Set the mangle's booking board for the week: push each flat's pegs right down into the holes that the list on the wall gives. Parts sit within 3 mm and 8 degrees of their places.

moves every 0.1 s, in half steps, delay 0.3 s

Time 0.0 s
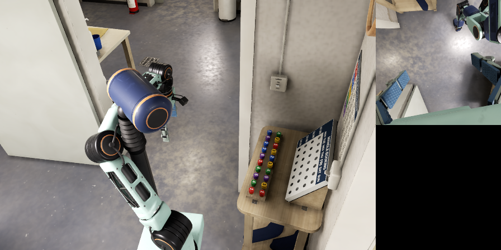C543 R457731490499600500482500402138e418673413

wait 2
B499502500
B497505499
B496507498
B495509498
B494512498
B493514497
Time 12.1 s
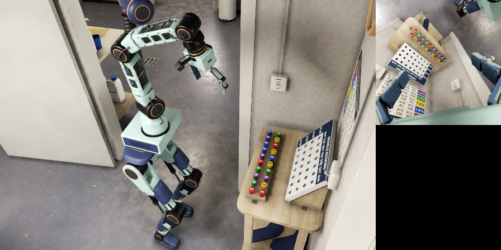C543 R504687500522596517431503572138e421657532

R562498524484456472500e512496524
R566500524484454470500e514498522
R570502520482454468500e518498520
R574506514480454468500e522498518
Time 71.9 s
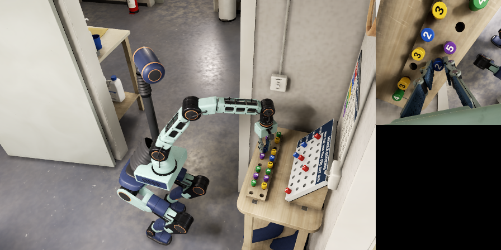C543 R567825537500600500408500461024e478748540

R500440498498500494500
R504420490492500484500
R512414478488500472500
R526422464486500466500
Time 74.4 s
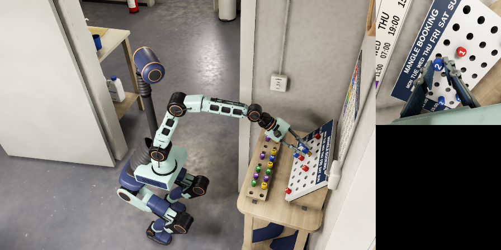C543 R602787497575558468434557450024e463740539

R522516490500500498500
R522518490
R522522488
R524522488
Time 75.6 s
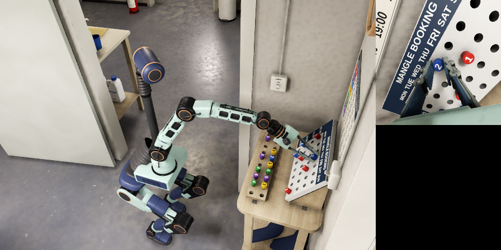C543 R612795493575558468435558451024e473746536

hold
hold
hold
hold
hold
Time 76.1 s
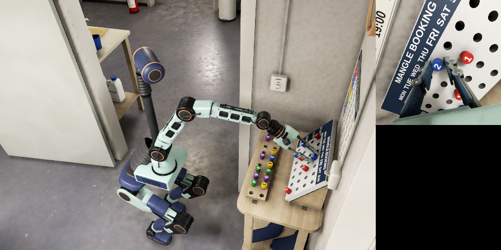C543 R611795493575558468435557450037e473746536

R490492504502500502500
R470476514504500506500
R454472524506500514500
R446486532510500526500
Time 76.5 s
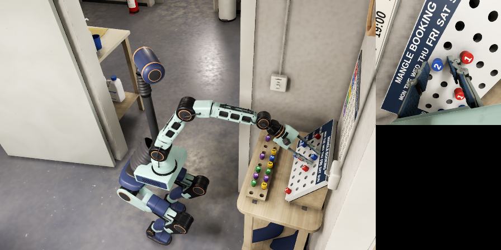C543 R611795493575559469434557451045e473746536

R444506536514500534500
R446520540514498534500
R450530540514498534500
R450536540514500536500
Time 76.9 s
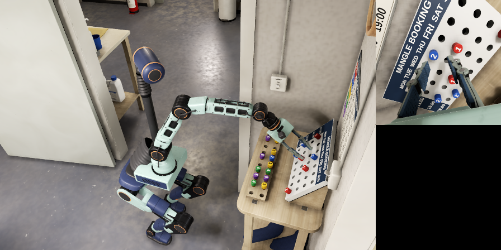C543 R601791499566570472427550454045e468743537

R452538542514500536500
R454538540514500534500
R454538540516500534500
R454540540516500536500
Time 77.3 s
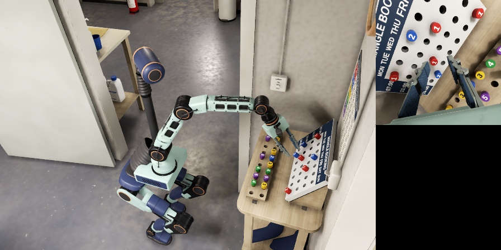C543 R590797507546587481416535458045e470744537

R456544536514500536500
R462550534514500534500
R470554526514500532500
R482556516512500528500
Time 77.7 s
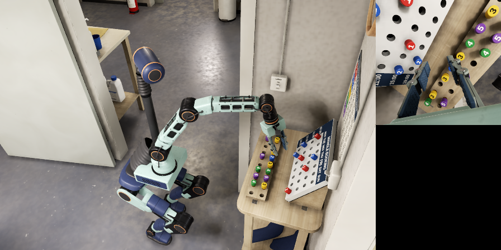C543 R580805516523597491410517461045e476747536

R492542508508500518500
R498520504
hold
hold
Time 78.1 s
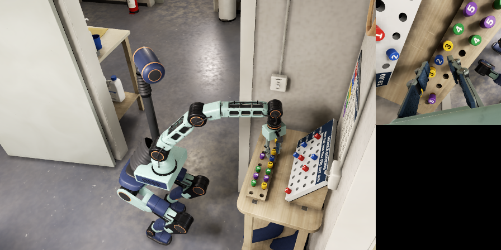C543 R574816521501600500408501462045e485754534

R500518500
R502534500
R502534500
R500526500
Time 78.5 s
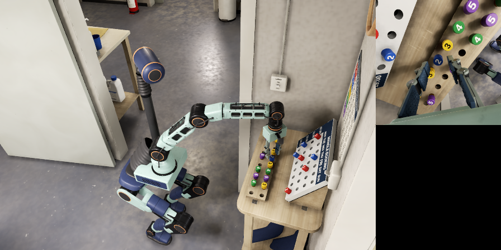C543 R574817521500600500408500461045e487756534

R500514500
hold
R500500500
hold
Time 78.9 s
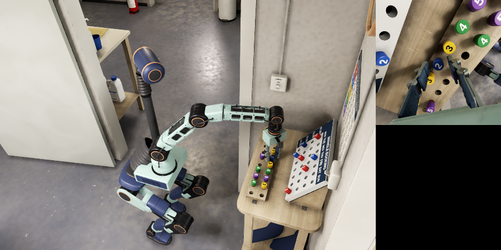C543 R574824521500600500408500462045e486755534

R500500500500500500460
R500500500500500500460
R500500500500500500460
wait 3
R500500500500500500461
hold
hold
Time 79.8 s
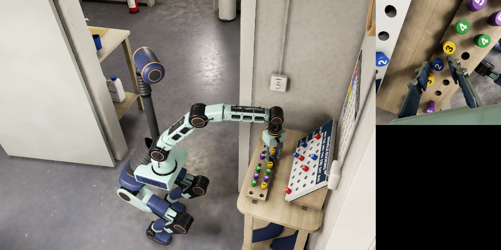C543 R574824521500600500408500462039e486755534

hold
R500494500
R500470500498500498500
R498444500496500494500
R496426492492500484500
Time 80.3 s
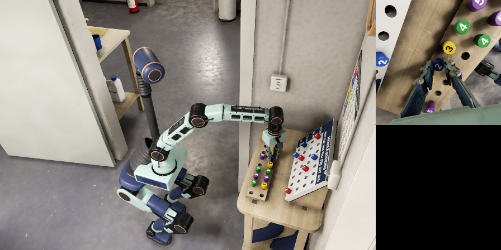C543 R574824521500600500408500462024e486755534

R496426480488500472500
R500436462486500466500
R506450446486500466500
R512462434486500466500
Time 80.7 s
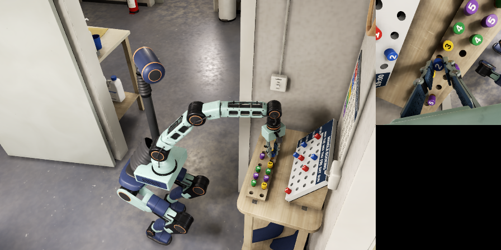C543 R574814521506600497408504461024e482752535

R514466432486500466500
R514470432486500466500
R514472432484500466500
R516474430484500464500
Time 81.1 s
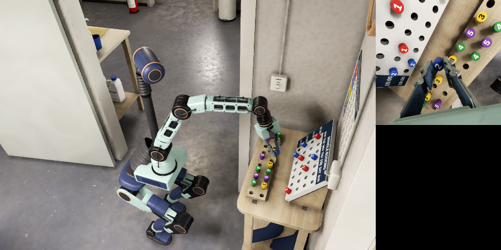C543 R575803510531594487412524460024e467742537

R518476432486500464500
R522482430486500466500
R528490432486500466500
R534506446488502472500
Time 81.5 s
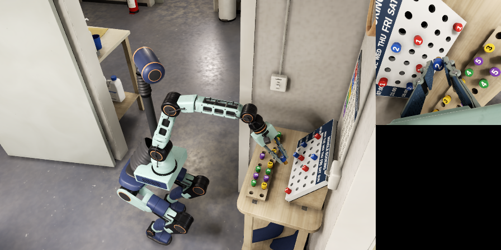C543 R578797495554581478420541456024e456738537

R534516464490502478500
R522514482494500488500
hold
hold
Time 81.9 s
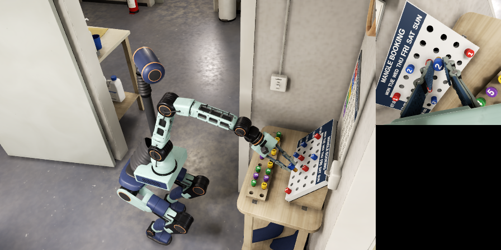C543 R584795481572563471432555452024e453738536

R502502500500500500500
hold
R500500500
R502500500
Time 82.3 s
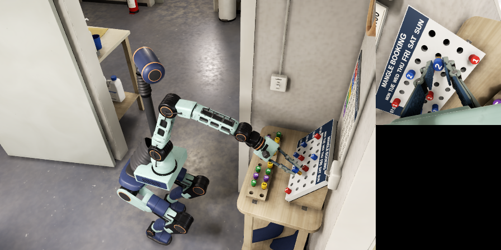C543 R587797478575558469435557450024e455738535

R514510494
R526520488
R528522488
R524518490500500498500
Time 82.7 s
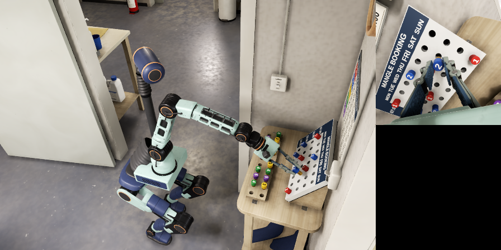C543 R588797478575558469435557450024e455738535

R520516492
R522518490
R526522490
R528524488e524514484
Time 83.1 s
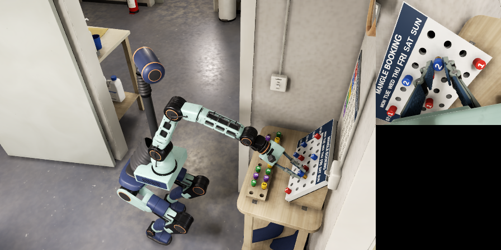C543 R593801476575558469435557450024e461741532

R522518490e518512486
R514514494e512508492
R508508498e504502498
R502504500e498498500
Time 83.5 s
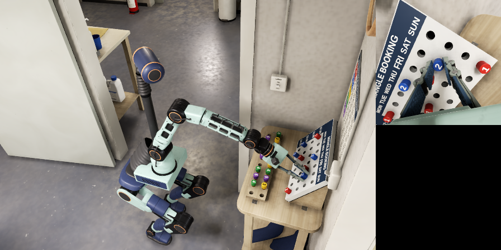C543 R596804474575558469435557450024e465743530

R500502500e498500500
hold
hold
hold
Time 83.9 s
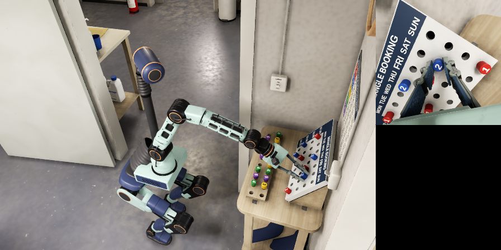C543 R597804474575558469435558450024e464743529

R500502500500500500521
hold
hold
hold
hold
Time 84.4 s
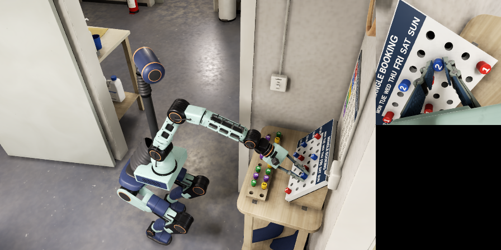C543 R597804474575558469435557450027e464743529

hold
R490492506502500502500
R470476514502500506500
R460470536504500512500
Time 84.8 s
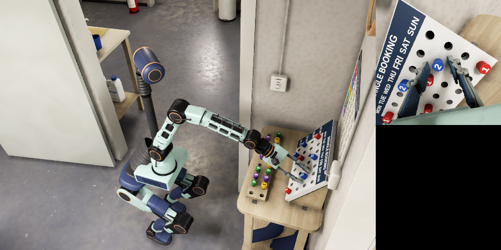C543 R597804474575558469435557450045e464743529

R464478566510500522500
R476494588512500528500
R486504598512500532500
R494512600512500532500
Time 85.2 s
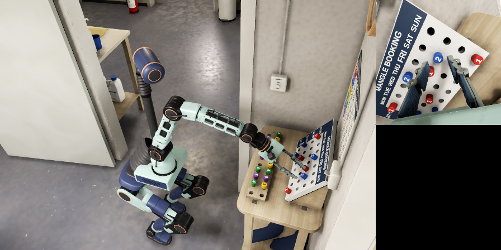C543 R590800480571564471432555452045e460740532

R498516600514500532500
R498516602514500532500
R498516600514500530500
R498518602514500530500
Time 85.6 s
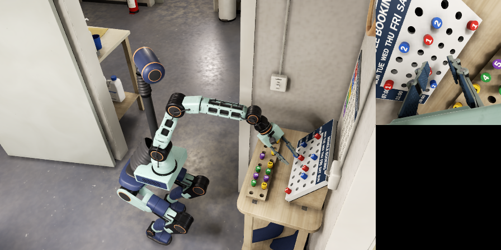C543 R587800501555581477420542456045e462740538

R500518600514498530500
R500518600514498532500
R498518598512500532500
R498526596512500530500
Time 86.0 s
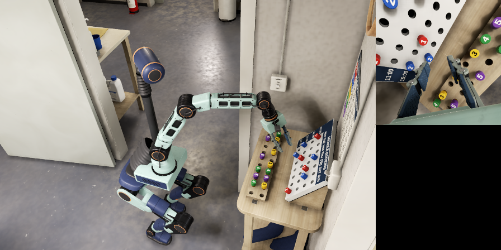C543 R587804523534593486412526460045e473745541

R498534590514500528500
R500544570512500526500
R502548540508500520500
R502538516506500512500
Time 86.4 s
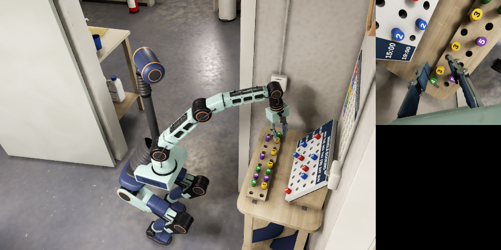C543 R587808545512599495408509461045e490757545

R500516504
hold
hold
hold
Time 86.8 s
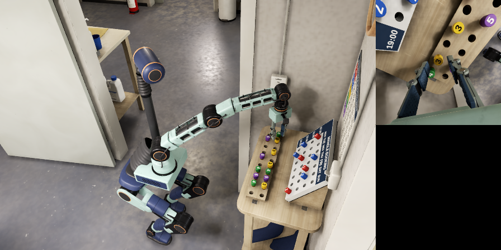C543 R587817553500600500408500462045e502771548

R500520500
R500538502
R500536502
R500526502
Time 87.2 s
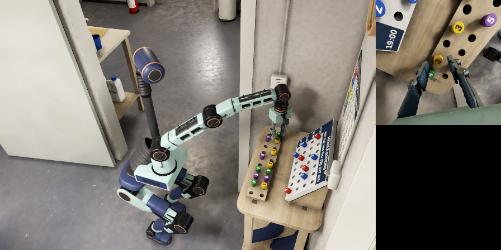C543 R587817553500600500408500462045e502771548

R500514500
hold
hold
hold
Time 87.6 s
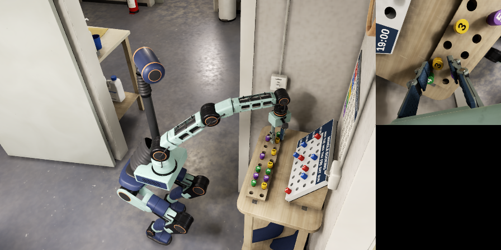C543 R586824553500600500408500462045e500768548

R500500500500500500460
R500500500500500500460
R500500500500500500460
R500500500500500500463
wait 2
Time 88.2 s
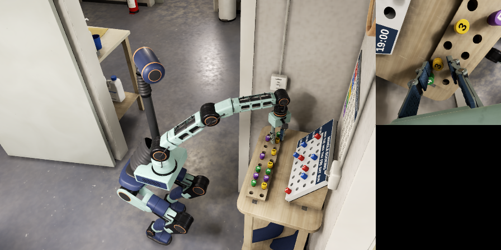C543 R586824553500600500408500462037e499767548

R500484500
R500456500498500498500
R500432496494500488500
R500420490490500476500
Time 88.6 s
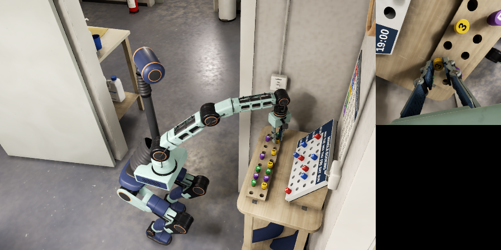C543 R586824553500600500408500462024e499767548

R506420478488500468500
R518432464486500466500
R528444454486500466500
R532450446486500464500e444456486
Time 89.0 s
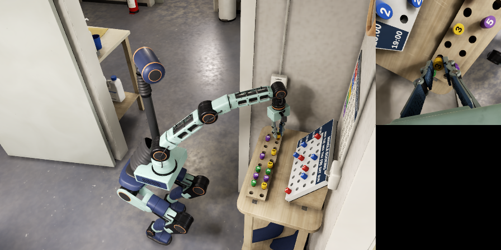C543 R587812552509600496408507461024e495762549

R532454444486500464500
R532456446484500466500
R534456446484500466500
R536458444486502464500
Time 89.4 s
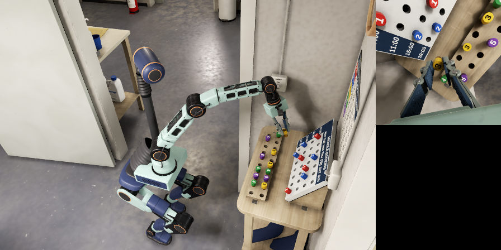C543 R592799542534593486412526460024e482750547

R538462442486502464500
R544470444486500466500
R546486450486500468500
R544506462490500474500
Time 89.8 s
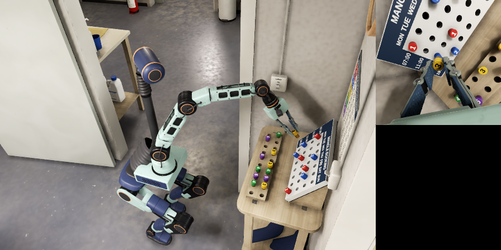C543 R600789530557579477421543456024e472744546

R534514478494500482500
R516510490
hold
hold
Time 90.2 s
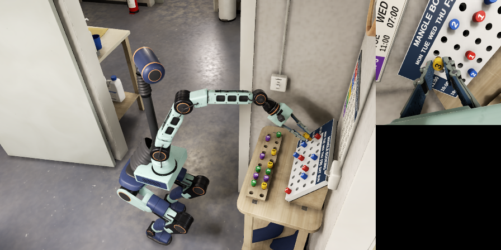C543 R609786519573562470433556451024e470743546

hold
R512510496498500500500
R522518490
R524522488
